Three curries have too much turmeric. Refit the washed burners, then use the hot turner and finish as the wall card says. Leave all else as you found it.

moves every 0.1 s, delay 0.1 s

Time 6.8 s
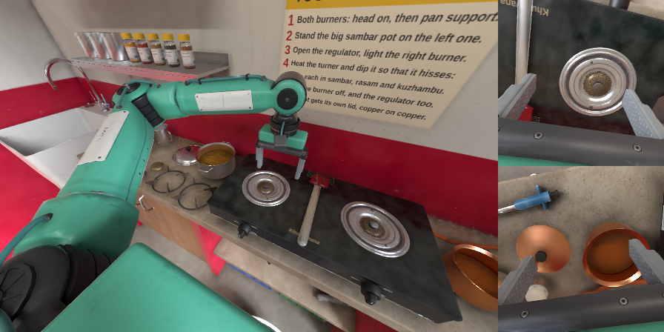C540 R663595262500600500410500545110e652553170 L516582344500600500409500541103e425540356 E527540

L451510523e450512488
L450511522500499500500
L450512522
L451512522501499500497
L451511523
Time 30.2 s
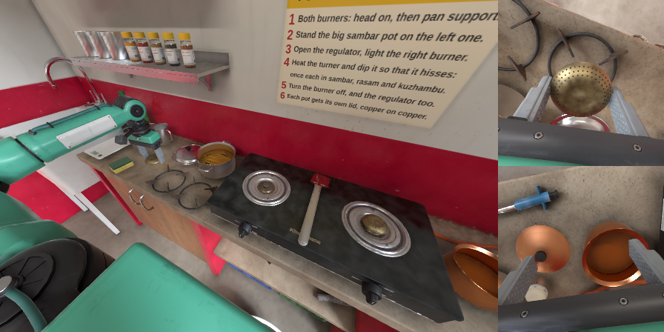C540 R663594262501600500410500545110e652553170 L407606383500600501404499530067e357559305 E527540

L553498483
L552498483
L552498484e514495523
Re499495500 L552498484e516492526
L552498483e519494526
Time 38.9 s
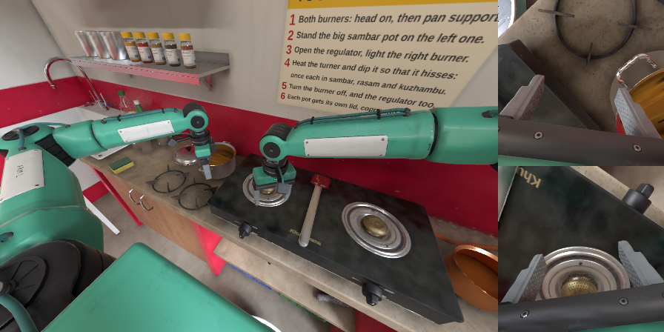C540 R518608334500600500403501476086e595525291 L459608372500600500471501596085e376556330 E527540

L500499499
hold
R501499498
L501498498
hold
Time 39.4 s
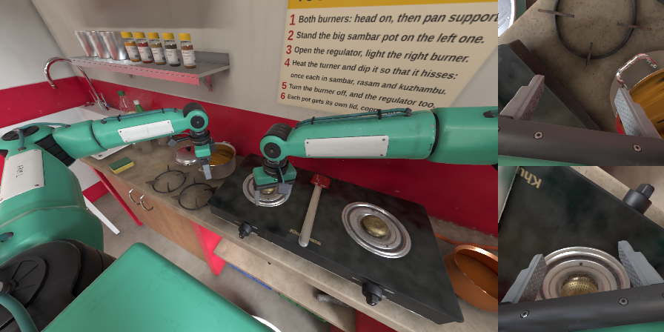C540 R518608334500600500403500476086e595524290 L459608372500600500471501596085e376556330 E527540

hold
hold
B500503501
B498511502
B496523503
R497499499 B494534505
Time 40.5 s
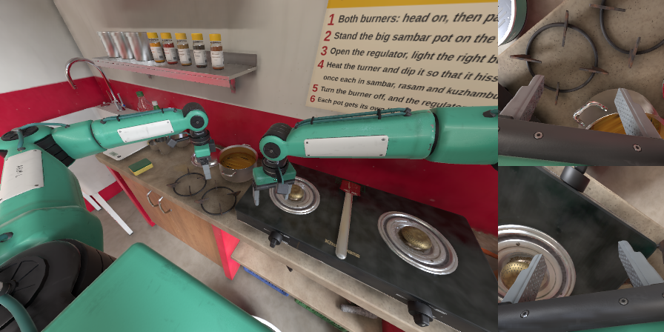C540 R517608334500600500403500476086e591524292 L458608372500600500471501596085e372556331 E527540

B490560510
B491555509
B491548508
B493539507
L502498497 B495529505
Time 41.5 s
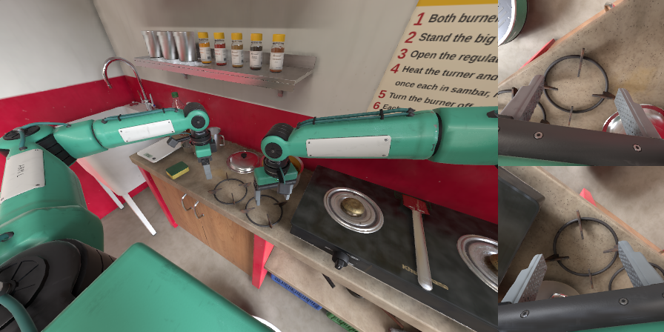C540 R518608334500600500403500477086e595524290 L459608372500600500472500596085e376556331 E527540

hold
R500499499 L499499499 E495500
E474500
E444500
E416500
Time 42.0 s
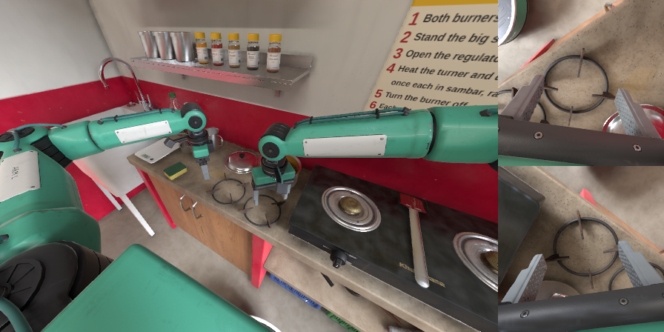C540 R515608334500600500403501474086e594524293 L455608371501600500469501595085e373556327 E525540

E405500
E415500
L501499499 E444500
hold
hold
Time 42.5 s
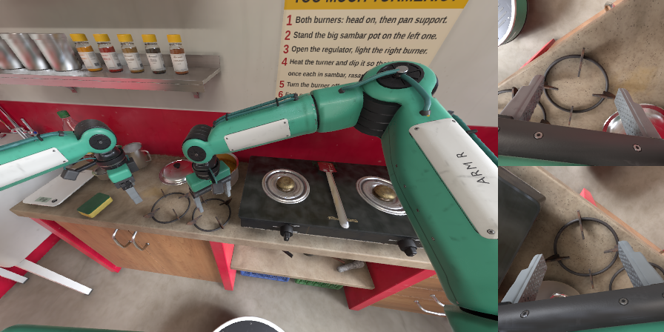C540 R469608330500600501424500435086e558524326 L399608338501600500431501573085e344556264 E500540

hold
hold
hold
hold
R501510499499500499488 L502509500500500500489
R501522500498500498464 L502521500500500500465
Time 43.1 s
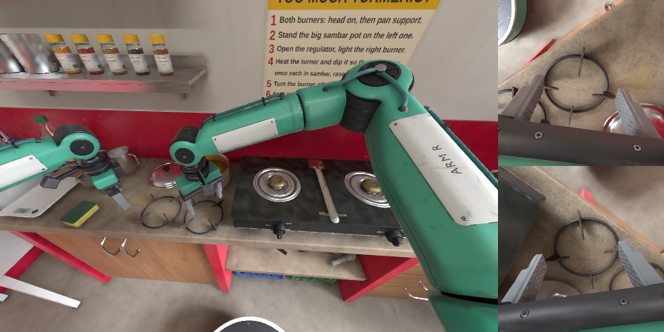C540 R467609330501600500425501434078e555525328 L397610336501600500430501571081e343556261 E499540

R501536500496500497500 L502535501
R501544500495500496477e485530507 L503544502500501500474
R501548500495500496500e484531506 L503547502
R501544500496500497500e486530505 L502543502501500501500
R501537499e490527504 L502535501
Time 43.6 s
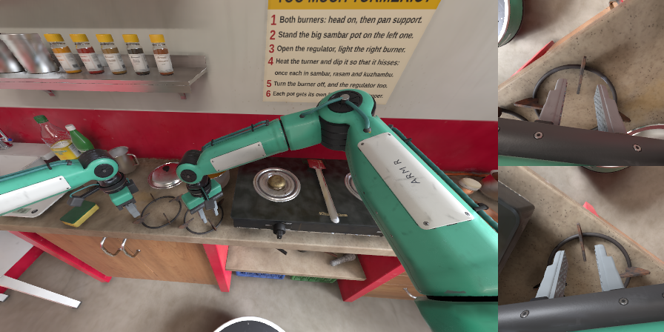C540 R467632330507599492425500434033e549540331 L398632337500600500430500572034e344561263 E499540

R501530499e491520502 L502529499
R501523500500500500500 L501523499
R501517500 L501518499
R501510499 L501509499
hold
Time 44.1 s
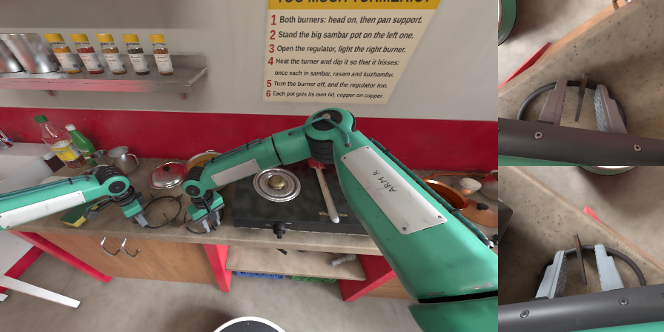C540 R467644330508599491425500434033e546547332 L398644337500600500430500572034e345564265 E499540

hold
R501498500500500500467 L501499499500500500467
R501499500
hold
hold
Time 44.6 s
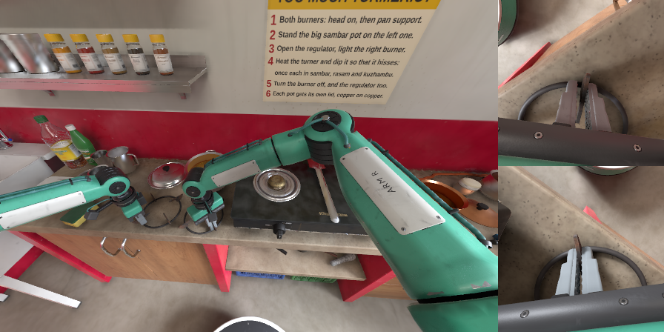C540 R467644330508599490425500434004e546548332 L398643337500600500430500572004e345564265 E499540

hold
hold
R502489493 L500491499
R503477487 L500481499
R504462483 L501470500
R504451482e509470496 L502463499e498489498
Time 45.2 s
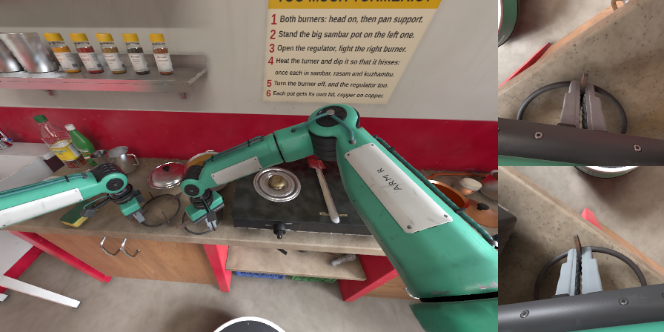C540 R468635326508599490425500434004e549542331 L398637337499600500430500572004e345563264 E499540

R503444488e508466494 L502459499
R503442494e510468493 L501457499
R509444499e516471493 L501457500
R519450501e524473493 L503457500
R535465504 L510458501
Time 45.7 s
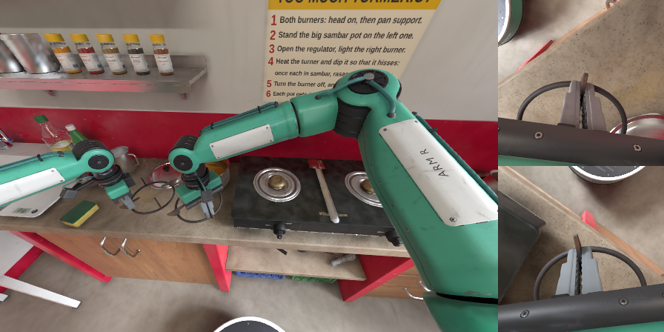C540 R472607324508599491425500433004e557525328 L398615337500600500430500572004e344557263 E499540

R550481506 L517461501
R557492507e553496496 L527471503
R558496507e553497493 L536482504500501500500
R556498506e552499490 L540490504
R557499506e553501487 L542494505
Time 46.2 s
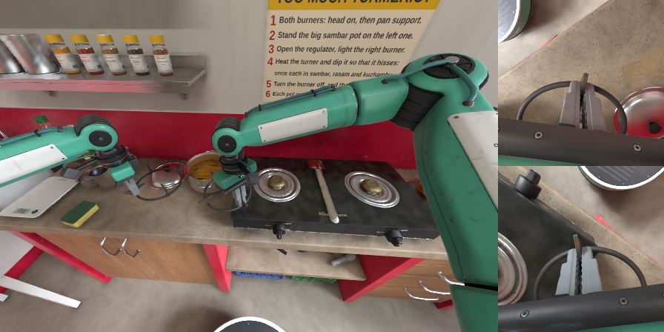C540 R500602327508599491425500434004e585522324 L413603339499600499431500572004e348553274 E499540

R557498507e554502484 L543496505501501499500
R558498507500501500500e553503481 L544497505
R557498506 L544498504
R557498506 L543498505e523494532
R557498506 L543498505500501499500
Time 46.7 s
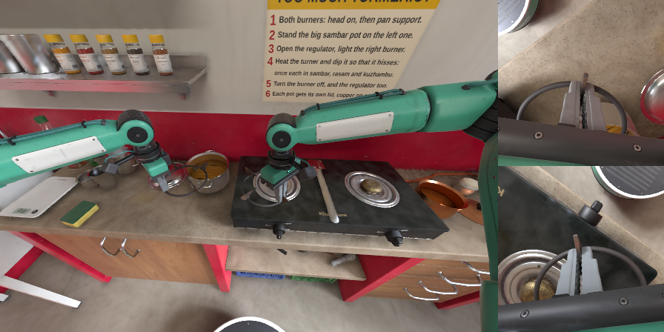C540 R530602331508599490425500434004e613524313 L435602343499600500431500573004e359551291 E499540

R557498507e546510471 L543497505
R557498507e543510469 L543497505
R557497506e541511467 L543498505
R557498506e538512466 L543498504501501499500
R556498506e534513466 L543498504
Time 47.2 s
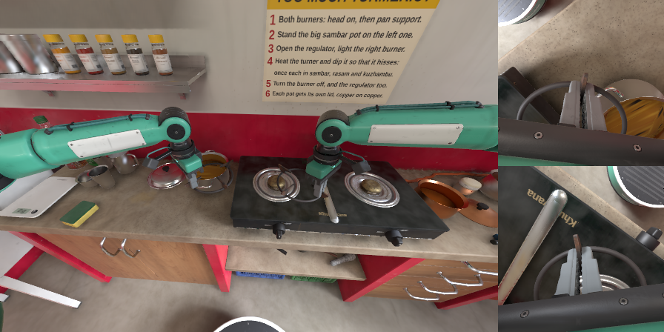C540 R560602335508599491425500434004e636530296 L458602346499600499432500574004e374548307 E499540

R556498507500500500500e531513466 L543498505
R556497507e528515467 L542497505
R556497507e524516469 L542497505501501499500
R556498507501500500500e520514470 L542498504
R556498507e517513472 L542498504
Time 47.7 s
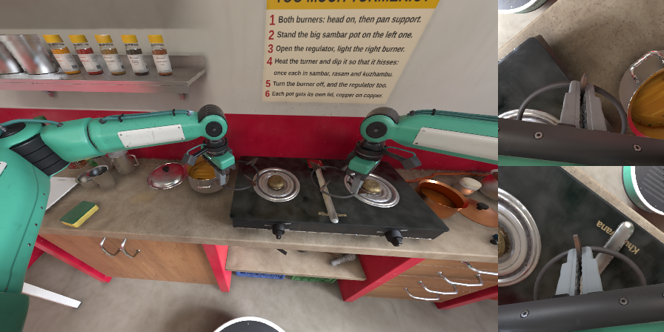C540 R591601340508599490425499434004e650538278 L481601349499600500433500574004e393547320 E499540

R555497507e514512475 L541498505500501499500
R555497507e511511479 L540498505
R555497507e510512480 L539498504501501499500
R554496507501500500500e507510485 L536497504
R550497506e505507488 L532497504
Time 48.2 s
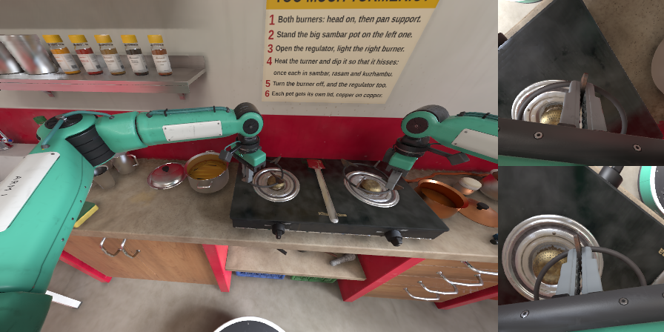C540 R620601344508599490425499434004e656544265 L502601353499600499434500575004e413546327 E499540

R539497505e503505493 L526498503
R526496503e501502498 L518498501
R512496501 L508498500
hold
hold
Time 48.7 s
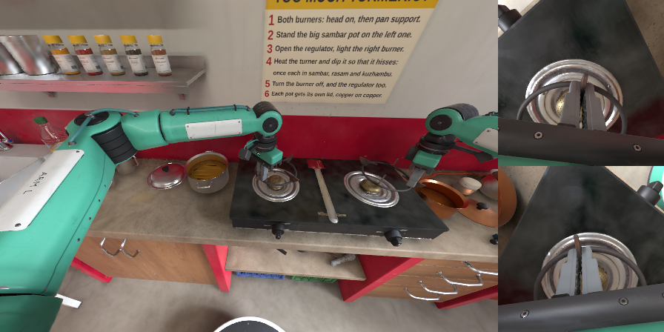C540 R633601345508599491425500434004e658546262 L510601354499600500434500575004e421546329 E499540

R498498500
hold
hold
R497497499
R497497499
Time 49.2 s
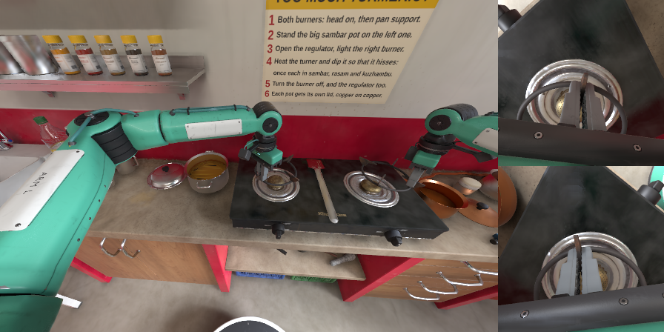C540 R633601346508599491425500434004e657546262 L510601354499600500434500575004e421546329 E499540

R498498499501500501500
R499498499
hold
R498502501 L500503500
R496510504 L502510502
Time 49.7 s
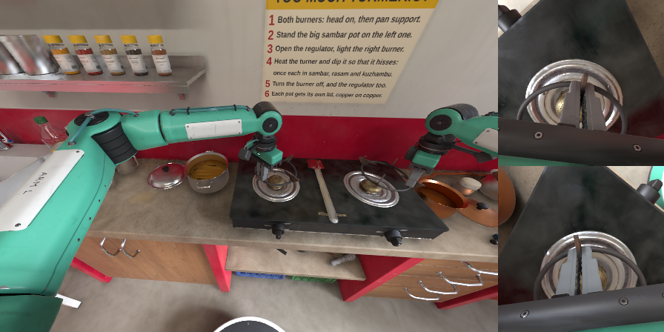C540 R633602346508599491425500434004e657546262 L511602354500600500434500575004e421547329 E499540

R495519506 L504519504
R494526508 L505525506
R495526506 L504525505
R497520503 L502520502
R498514500 L500514499
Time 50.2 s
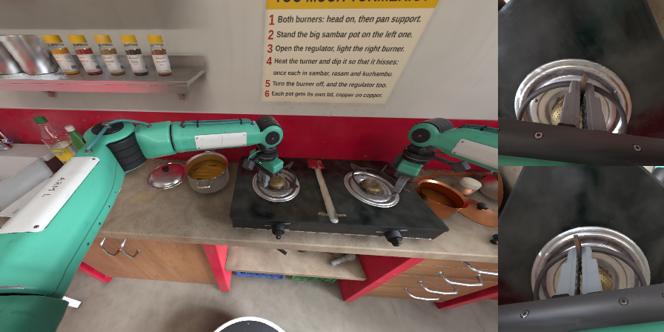C540 R631615349508599491425500434004e656548266 L513614357499600500434500575004e424554330 E499540

R499511499 L499511499
R499511499e498499505 L499511499
R499510499 L499511499
R499506499 L499507499e501502500
R499504499
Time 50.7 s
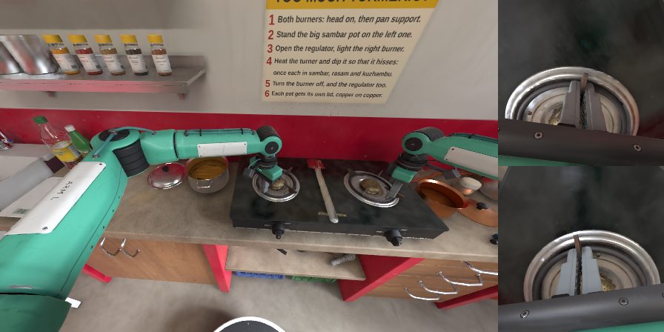C540 R631619350507599491425499434004e656548268 L513619357500600500434500575004e424556331 E499540

L500501499
hold
hold
R499505499500500499521 L499502500500500500521
hold
hold
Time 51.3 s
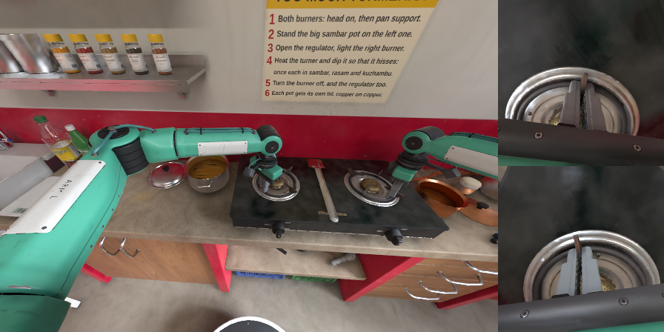C540 R631620350507599490425499434015e656548269 L513619357499600500434500575013e425556331 E499540

hold
hold
hold
R499490499 L499494499
R498478499e500493499 L499487499
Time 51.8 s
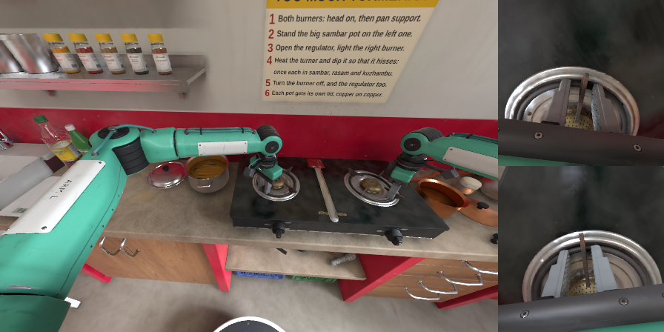C540 R631620350508599491425500434025e656548268 L513619357499600500434500575025e425555331 E499540

R490464499501501500500e499489500 L498479501501499499500
R480460498502502501506e498489502 L495475503502498499500
R464473499504504501500e496491507 L493474506502496499500
R451490502505505502506e494492513 L493476509502494499500
R445500502505505502500e492492517 L490484514503491498500
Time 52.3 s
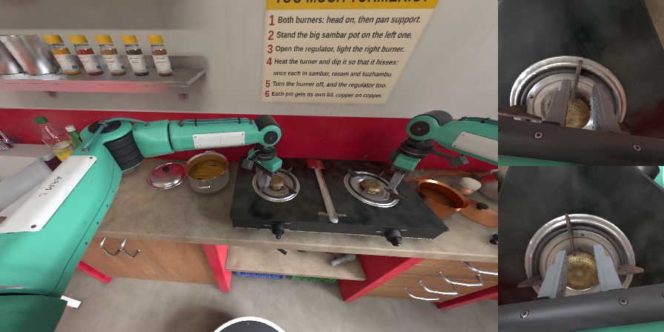C540 R622606350507600494423501437031e655544268 L512610359501600502432499573025e423551330 E499540

R444501502505506502504 L488493517504489498500
R443501502505506502500 L486498518505489498500
R443501502506506503504 L486500519505489498500
R444501502506506503500e485490525 L486501519505488498500
R445501502506505503505e481487528 L487501518505488498500
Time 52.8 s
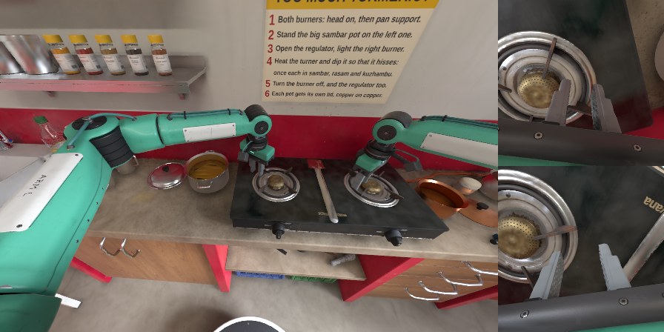C540 R590607351502600504416504447042e649539281 L505606369503599510418497557025e417549329 E499540

R444500502506505502500 L487501518506489498500
R444501502506506502504 L486501518506489498500
R444501502506506503500 L486501518505488498500
R444501502506506503504e472491532 L486501519505488498500
R444501502506505502500e468490533 L486501519505489498500
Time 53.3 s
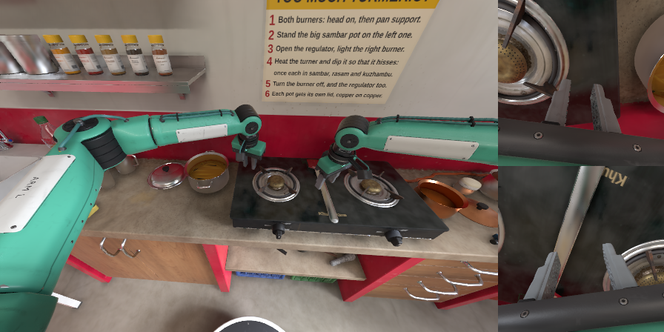C540 R561608353499599514410505456055e636534297 L498607379503598520407495537025e413550328 E499540

R444500503506505502504e465491533 L485501519505489497500
R444500502506505503500e462493532 L484501519505488498500
R445500502506506503504e459494531 L483501519505488498505
R445501502506506503500e456496530 L481501521505489498500
R445500502506506502504e454496528 L478502523505489498512
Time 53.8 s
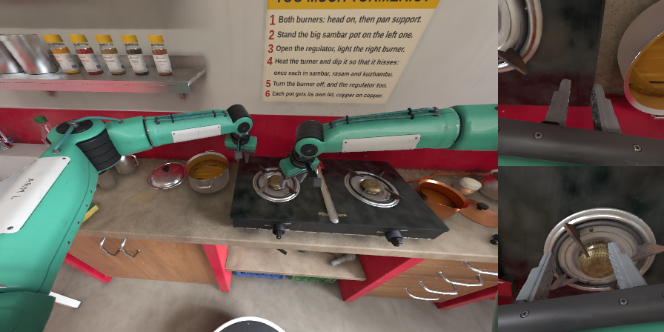C540 R531609354497597525406505467063e615529314 L490608390501595530401496516030e409551327 E499540

R444500502506505502500e452497526 L476502523505489498500
R444500502506505503504e450500524 L474502523505490498509
R445500502506505503500e449500521 L472502522504492498500
R445501502506506503504e447501518 L471503522503493499512
R445500501506506502500e446502515 L469503520503495499500
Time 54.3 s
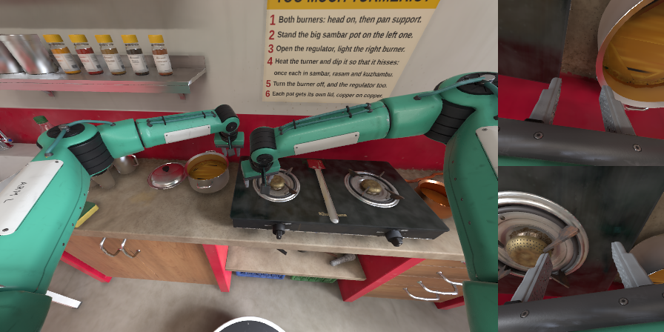C540 R502610355496594535403504477075e588527325 L477610403499593537400499498056e404553325 E499540

R446500501506505502504e446504512 L469503519502497500512
R446500501507505503500e446505509 L470503517501498500500
R447500502507505503504e447507506 L471504515501499500510
R448500502506505503500e448508503 L474503514
R451500501505505502500e450508500 L477502512500500500505
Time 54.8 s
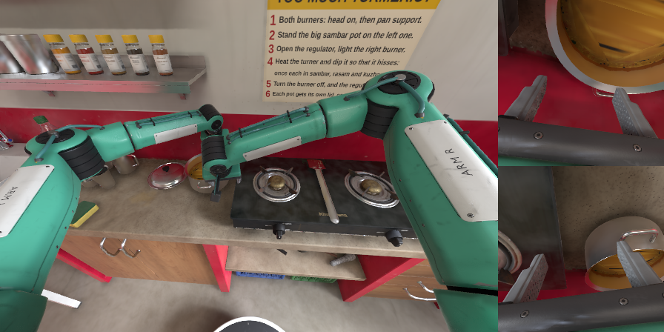C540 R472610357496589545401502488083e559529329 L461613413497592539400500493080e399555323 E499540

R463500500504504502500e461506498 L483501509
R475499500503502502500 L488500506
R489498500502501501500 L495499502
L499499500
R501499499
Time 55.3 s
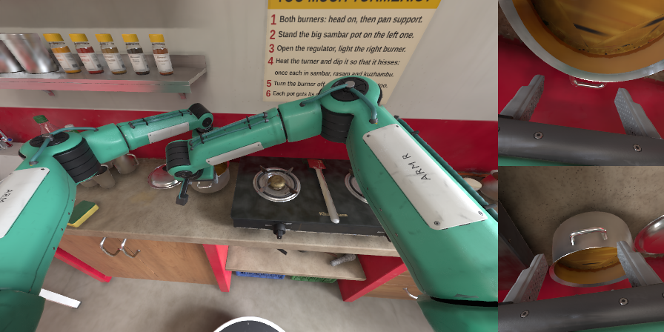C540 R458610357497587550400500494083e547531328 L454613416498592539400500493085e398556322 E499540

hold
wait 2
R502499499 L502498499
R503499498 L503498499
hold
hold
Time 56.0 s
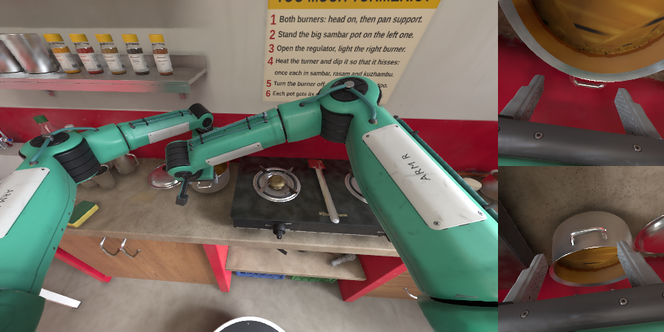C540 R458610357497587550400500493083e547531328 L454613417497592539400500493085e398556322 E499540

hold
R498507504 L497505502
R496515509 L494512505
R494523514500499500500 L493518507
R495526516 L494520508500499500500
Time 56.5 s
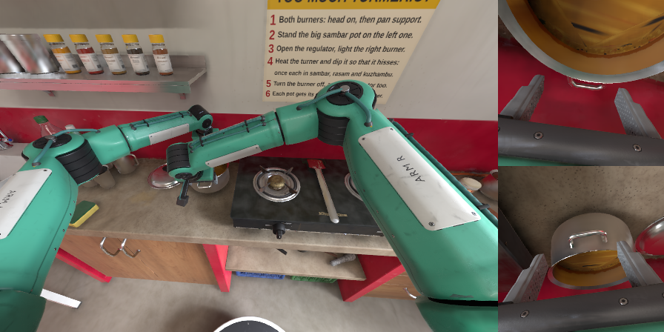C540 R456615360497587550400500493083e545535329 L452617418497592539400500493085e398559323 E499540

R497523514 L498519508e511509505
R499518510e495514502 L500517506
R501514508e495509501 L500512505
R501511507 L500510503
R500507504 L501506502
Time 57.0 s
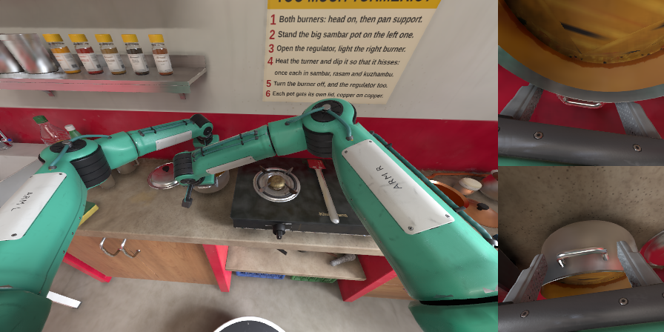C540 R455626366497587550400500492083e542542330 L450627422497592538400500492085e402562324 E499540

R501502501 L501501500
hold
R501499498501500501460 L500499498501500500460
R501499499500500501460 L501499499500500500460
R501499499500500500460 L501499499500500500460
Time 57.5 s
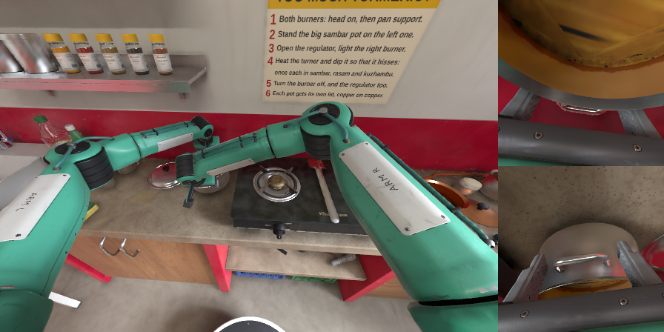C540 R455628367496586550400500492067e542543330 L450628423497592539400500492066e402563324 E499540

R501499499500500500460 L502498499500500500460
R501499499500500500490 L502498499500500500490
R501499499500500500490 L502498499500500500490
R501499499500500500490 L502498499500500500490
hold
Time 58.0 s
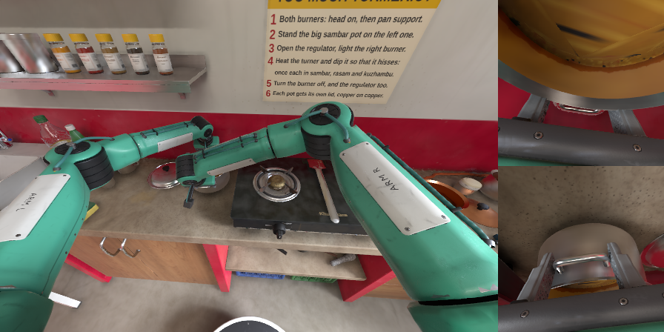C540 R455628367496587550400500492062e543543330 L450628423497592539400500492062e402563324 E499540

hold
hold
hold
R501490499 L502490499
R501482497 L502481497
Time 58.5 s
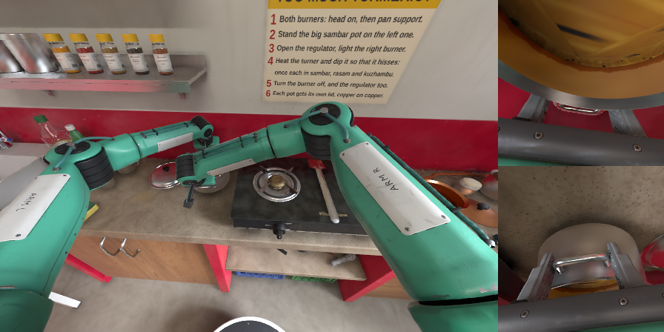C540 R455627367496587550400500492062e543543330 L450628423497592538400500492062e402563324 E499540

R500472488 L501471488
R499467474 L500468475
R497472462e498482496 L498470462
R497482455e494484495 L497479455
R497488453e492488495 L497485453500500500500
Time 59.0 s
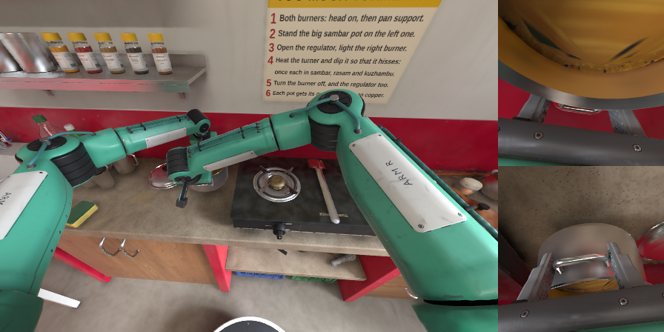C540 R454616355496587550400500493062e543534328 L450617411497592539400500492062e390556318 E499540

R498488454e492489495 L498488453
R500483456e493488495 L500482455
R503477458e496485494 L503476457
R508468467e503481494 L508466466
R514461477e512477494 L514460477
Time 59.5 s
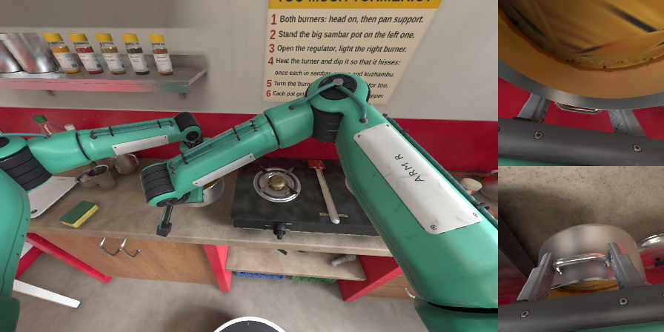C540 R454609333497587549400500493062e541526325 L450609389497592539400500492062e379550310 E499540

R523460488e523476495 L524459487
R531465494 L532464494
R538471500 L540471500
R542478503 L544477503
R545483505 L546482504e537491519
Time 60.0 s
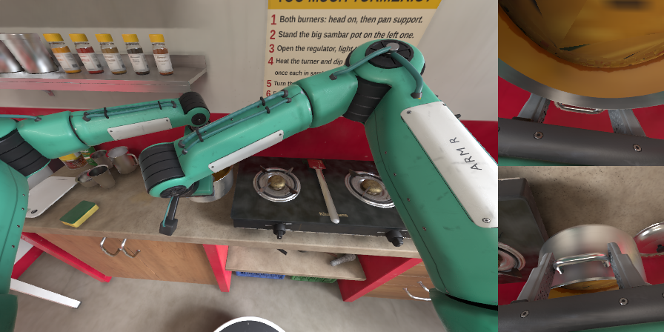C540 R469592329496587549400500493062e559516324 L464593385497592539400500492061e390543316 E499540

R545485506 L545485505e539492518
R545487507 L546487506e541494517
R546490507e550498492 L546490506e543496516
R546493508e550501490 L546493507e544498514
R546495509e550505489 L546495508e547500512
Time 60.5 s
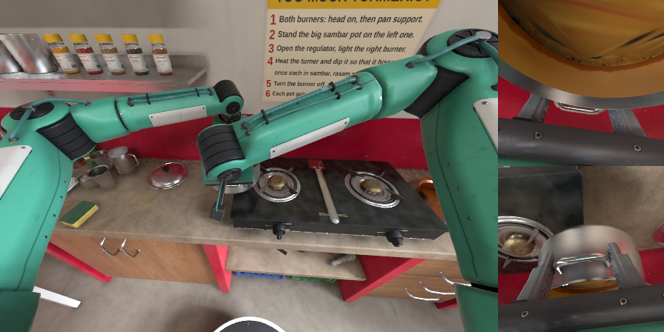C540 R493588333496587549400500492062e585514320 L488588389497592539400500492061e411539325 E499540

R546496510e550507487 L546495508e548502510
R546496510e550508484 L546495508e549502508
R545495510e549509481 L546495508e549503506
R544496509e547511480 L544496507e550504503
R538500508e540513482 L538500506e544506502
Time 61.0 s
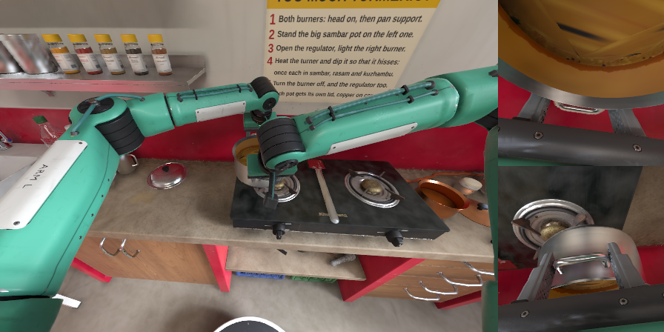C540 R517587339496587549400500492062e611519311 L512587396496592539400499492061e436540329 E499540

R531506507e531514486 L531506504e537509500
R518511504e518513493 L518511502e523510501
R506512502e506511500 L506513499e510510501
R499511500e500509504 L499512498e503510501
R498509499e499508504 L498509497e502509501
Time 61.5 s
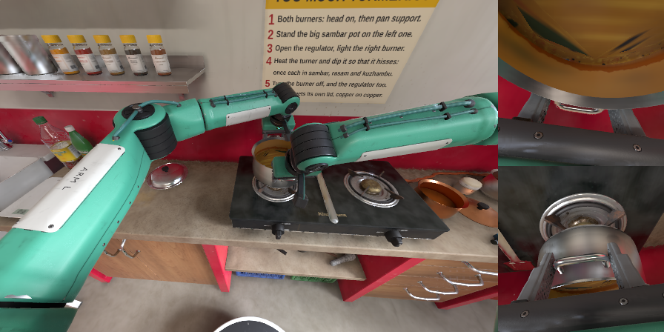C540 R528594342496587549400500492062e620524308 L524594399496592539400499492061e445544329 E499540

R499504499e499505503 L499504496e502505500
Re500502501 L499499496e501503500
Le501501500
hold
hold
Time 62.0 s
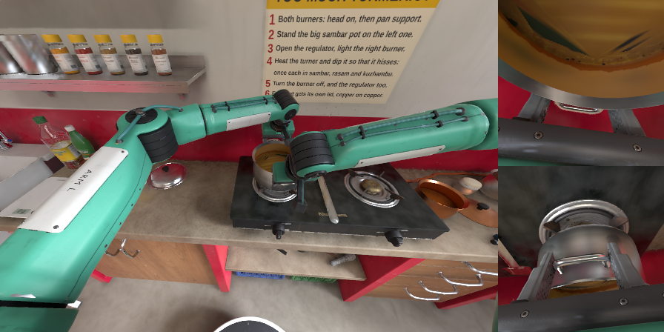C540 R528596342496587550400500492062e620525308 L524596399497592539400500492061e446545329 E499540

R498499500501501500523 L498499498500500500524
hold
R499500499
hold
hold
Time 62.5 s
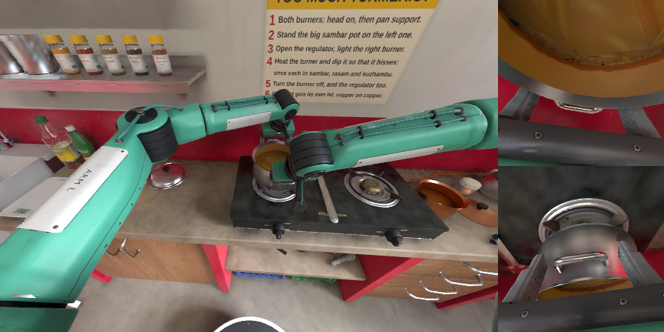C540 R528596343497586550400500493085e620525309 L524596399497592539400500492085e446545330 E499540

hold
hold
hold
hold
R498499499 L498498499
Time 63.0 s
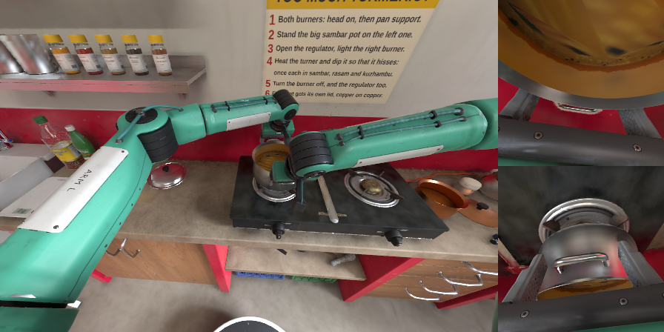C540 R528596343496586550400500493085e620525309 L524597399497592539400500492085e446545330 E499540

R497499499 L497498499
hold
L498499499
hold
hold
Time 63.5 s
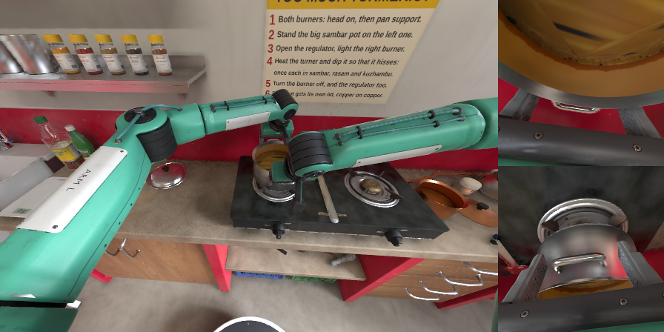C540 R528596343496586550400500493085e619525309 L523596399497592539400500492085e445545330 E499540

R499490494 L499488494
R501479487 L498477489
R508469481500500500500e513485483 L493467482
R517467479e522487475 L484465476
R532477484e536500467 L470474473
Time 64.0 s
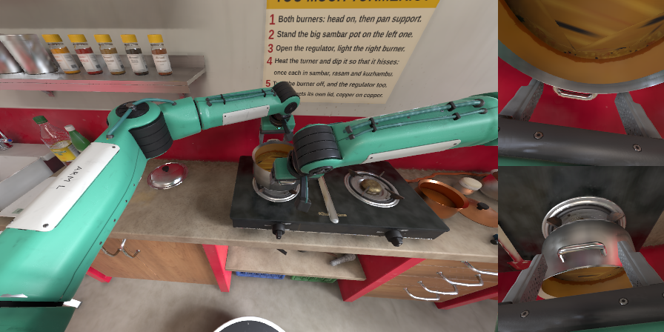C540 R530589339496586550400500493085e622522305 L522589395497592539400500492085e442541329 E499540

R546491492499500500500e546517460 L458488472e451490496
R553499497e549526455 L450497474e446495493
R554502498498500500500e545529452 L449499474e446498491
R553503499497501500500e539530453 L449501474499501502500e449499488
R553505500496502500500e532531455 L449503474500502504496
